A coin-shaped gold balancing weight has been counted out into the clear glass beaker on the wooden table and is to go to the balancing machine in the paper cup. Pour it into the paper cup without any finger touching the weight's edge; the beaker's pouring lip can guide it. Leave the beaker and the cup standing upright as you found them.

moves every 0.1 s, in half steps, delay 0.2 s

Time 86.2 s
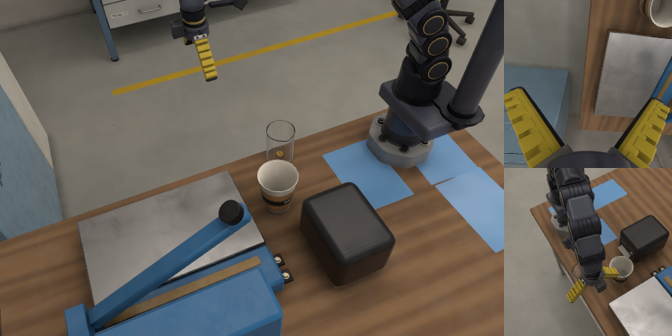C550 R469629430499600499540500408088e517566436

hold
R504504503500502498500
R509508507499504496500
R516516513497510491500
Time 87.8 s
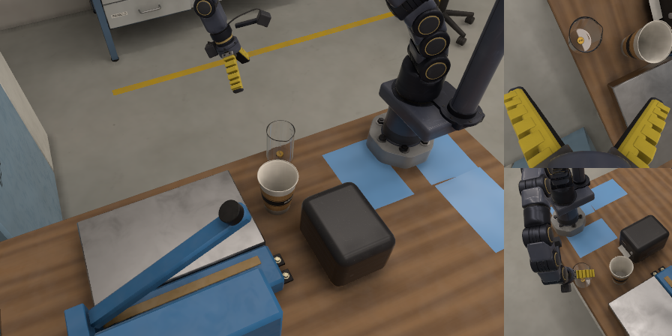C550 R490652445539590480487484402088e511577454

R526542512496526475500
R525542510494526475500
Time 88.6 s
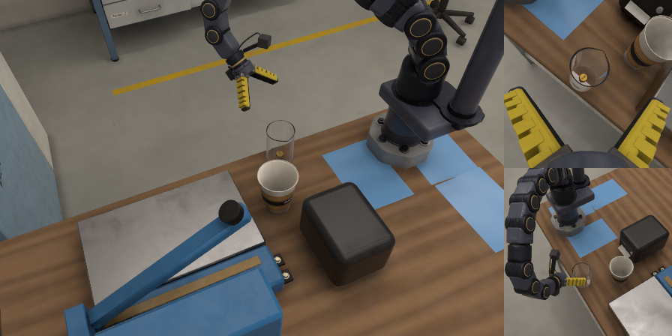C550 R501670449556569454444490418088e504597469

R509534495495522481500
R507524495496516485500
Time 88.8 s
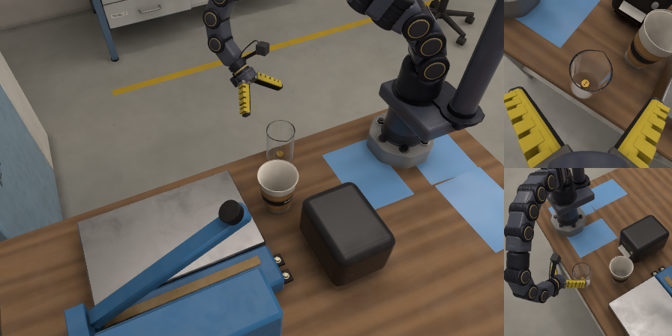C550 R502676449557562446434496425088e503607472

R503514496498510490500
R502510498
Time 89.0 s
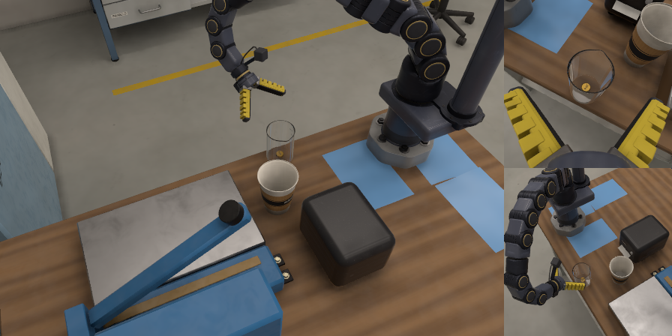C550 R503679449557558442430498429088e502609473

hold
hold
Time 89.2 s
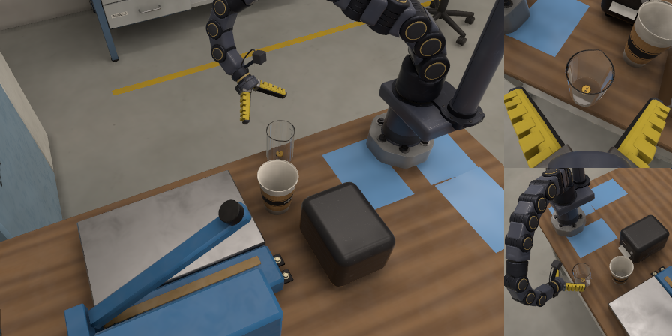C550 R503680448557556440428500431088e502612474

R500500500500502500500
R502506498498502498500
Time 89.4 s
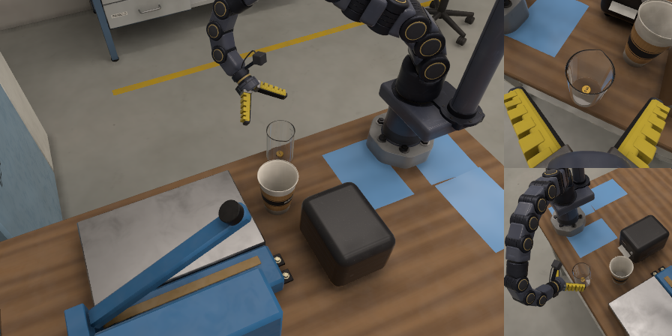C550 R503680448557556440428500431088e502612474

R503516496495500495500
R505532491491500493500
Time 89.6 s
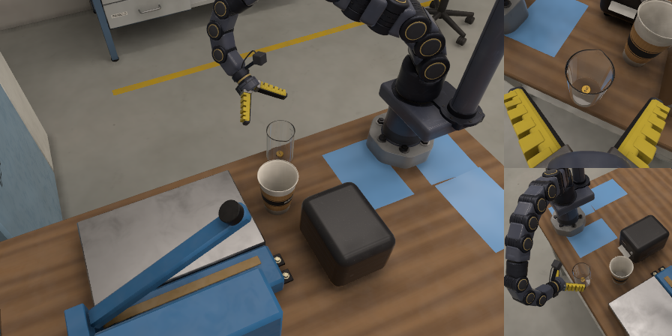C550 R503680448557556439427500432088e502612474

R510546485489500490500
R516550476490500488500
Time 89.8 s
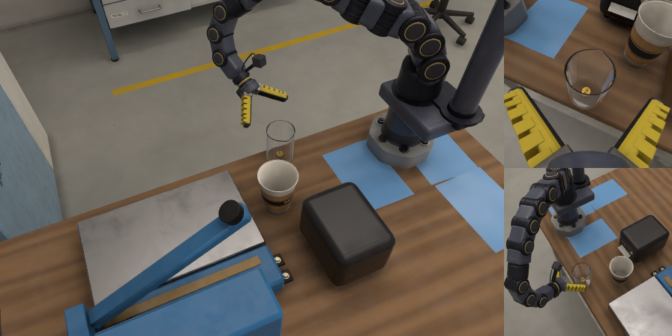C550 R504684447559551437427500431088e501618474

R520546473491500491500
R522536475493500495500
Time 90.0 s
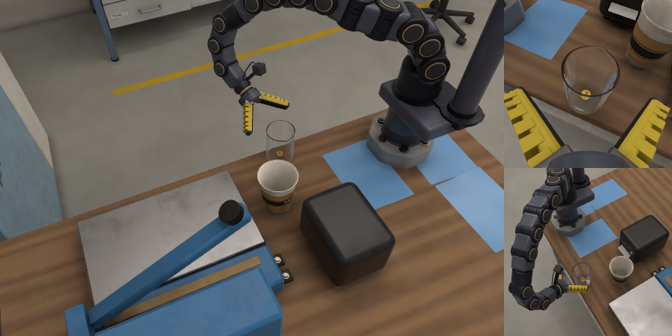C550 R505688446560547436427500431088e500621473

R519522479
R515514484
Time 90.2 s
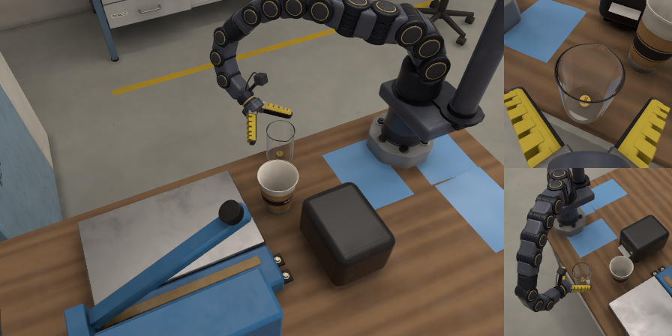C550 R509694442562543434427500431088e499629471

R510508487
R507504493
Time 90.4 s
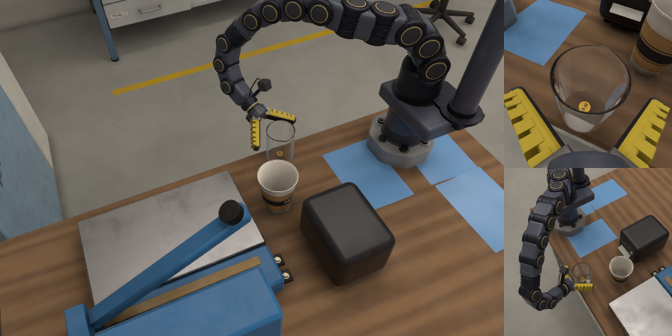C550 R510695441562543434427500431088e499630470

R502500498500500498500
hold
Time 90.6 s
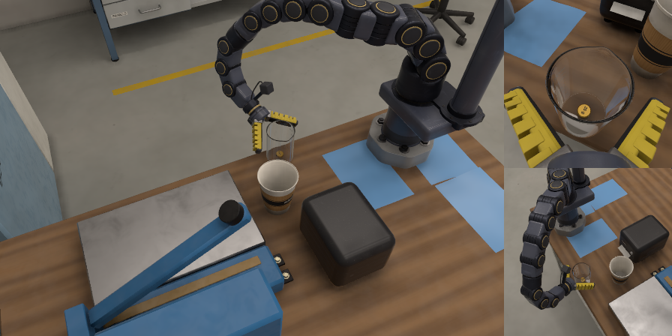C550 R511696439562543434427500431088e499630470

R500500500500500500460
R500500500500500500460
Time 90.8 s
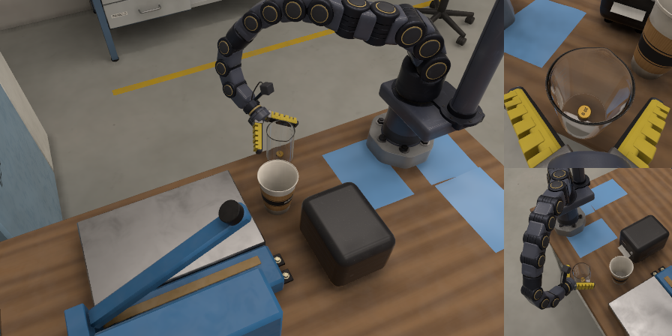C550 R511696439562543434427500431088e499630470

R500500500500500500460
R500500500500500500468
